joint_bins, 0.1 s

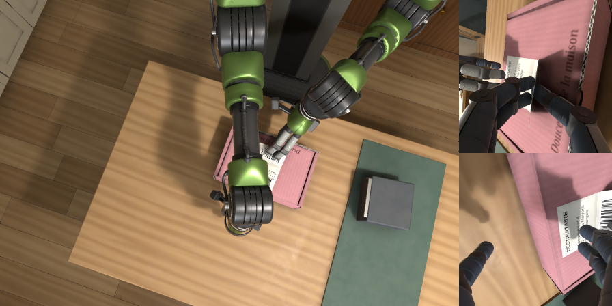R joints -21 40 54 -8 -81 -146, 632 5 85, -40 11 -91, -89 19 41, 105, tips 0 -61 146, 12 61 147, -12 60 147. L joints -23 -5 115 11 -101 15, 497 21 98, 68 -30 -67, -71 -1 -71, 0, tips 0 4 145, 12 -8 146, -12 -10 146. Torso joints 731. Base. Camera 693 -32 933, -18 -6 -98, -31 95 0

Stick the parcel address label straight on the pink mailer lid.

128 128 128 128 128 128 213 128 128 128 128 128 128 128 128 128 128 128 127 128 128 128 0 128 128 128 128 128 128 128 128 128 128 128 128 128
